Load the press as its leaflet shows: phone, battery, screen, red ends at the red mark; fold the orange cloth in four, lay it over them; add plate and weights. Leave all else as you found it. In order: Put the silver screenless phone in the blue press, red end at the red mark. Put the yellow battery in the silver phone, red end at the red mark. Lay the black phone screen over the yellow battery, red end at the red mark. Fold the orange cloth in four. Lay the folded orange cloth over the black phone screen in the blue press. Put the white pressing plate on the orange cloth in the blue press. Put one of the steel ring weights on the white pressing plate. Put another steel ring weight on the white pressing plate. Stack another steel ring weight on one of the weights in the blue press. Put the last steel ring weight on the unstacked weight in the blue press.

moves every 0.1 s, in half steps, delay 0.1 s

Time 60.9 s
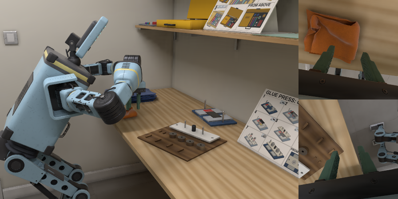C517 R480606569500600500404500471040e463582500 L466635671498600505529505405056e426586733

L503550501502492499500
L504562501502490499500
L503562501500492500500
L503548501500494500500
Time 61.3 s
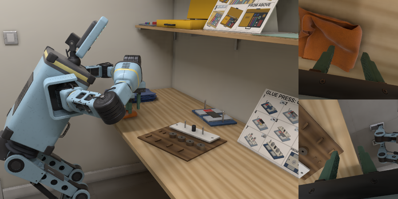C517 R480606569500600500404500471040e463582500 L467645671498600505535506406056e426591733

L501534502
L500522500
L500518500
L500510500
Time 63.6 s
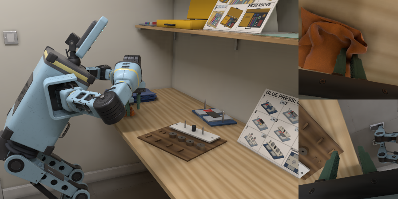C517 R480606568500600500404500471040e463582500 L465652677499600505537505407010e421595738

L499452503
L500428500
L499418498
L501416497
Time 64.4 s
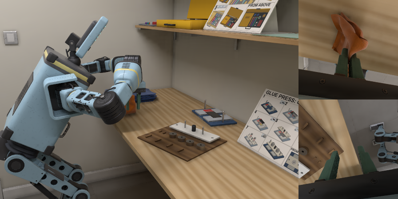C517 R480606569500600500404500471040e463582500 L465625678499600505537505407005e421581737

Re497494497 L485432560494500500500e449458537
L483444567493498498500e448480539
L487454560
R500502500 L490468544497500499500
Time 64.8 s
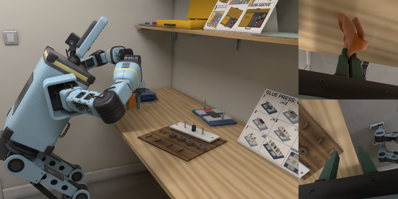C517 R480606569500600500404500471040e463581500 L462611688499600502537502407005e412572744

L493478530e475484513
L497490516
hold
L500500500
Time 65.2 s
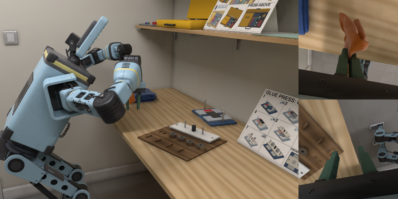C517 R480606569500600500404500471040e463581500 L460606696500600501537501407005e406569747

hold
hold
hold
hold
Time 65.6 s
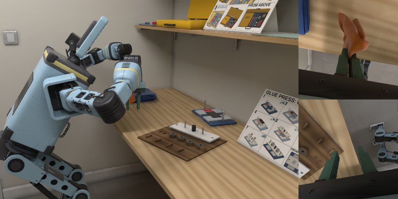C517 R480606569500600500404500471040e463581500 L460606696500600501537501407005e406569747

hold
hold
hold
hold
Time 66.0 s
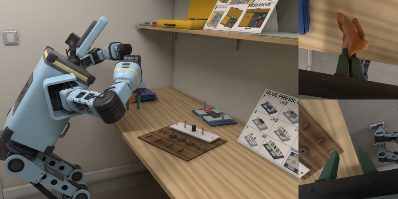C517 R480606569500600500404500471040e463581500 L460606696500600501537501407005e406569747

hold
hold
hold
hold
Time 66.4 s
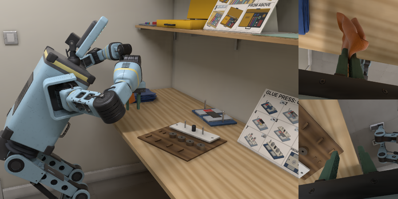C517 R480606569500600500404500471040e463581500 L460606696500600501537501407005e406569747

hold
hold
hold
hold
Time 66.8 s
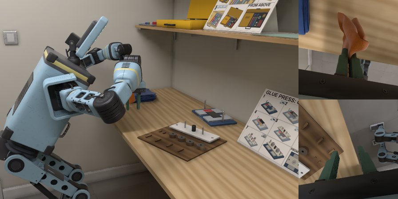C517 R480606569500600500404500471040e463581500 L460606696500600501537501407005e406569747

hold
hold
hold
hold
hold
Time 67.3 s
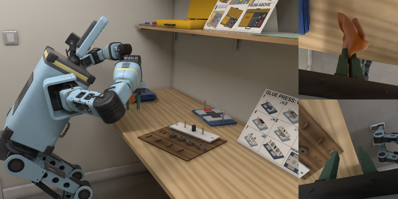C517 R480606569500600500404500471040e463581500 L460606696500600501537501407005e406569747

B501499499
B505497492
B513492479
B521485464
B529479452
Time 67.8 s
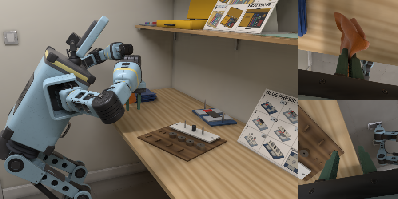C517 R481605565500600500403500474040e462581497 L465606693500600500535500406005e413569746

B535475442
B539472433
B542469428
B543467425
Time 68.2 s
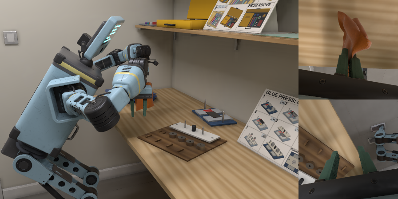C517 R488606542500600500400500490040e458581477 L494606670500600501519501402005e451569731

B543467426
B541469429
B538472435
B533476443
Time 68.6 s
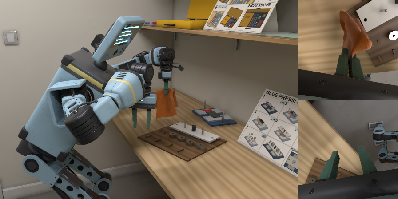C517 R492606509500600500401500512040e448581453 L525606633500600501497501400004e497569702

B526481454
B519487467
B511493481
R497498503500500500500
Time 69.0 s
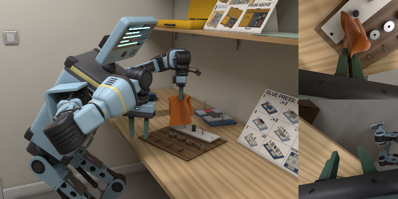C517 R490606488500600500404500526040e438581439 L541606606500600501482501402004e522569678

hold
R499498503
hold
hold
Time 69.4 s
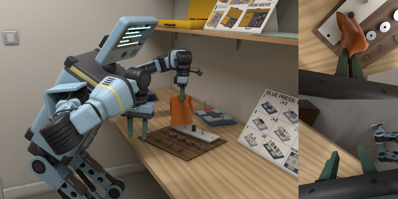C517 R489606487500600500404500527040e437581438 L541606604500600501481501402004e524569677

hold
hold
hold
hold
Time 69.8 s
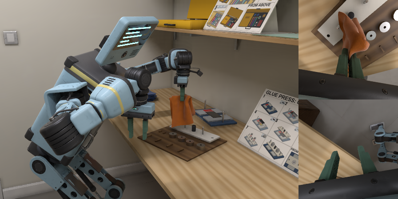C517 R489606487500600500404500528040e438581438 L541606604500600501481501402004e524569677

hold
hold
hold
hold
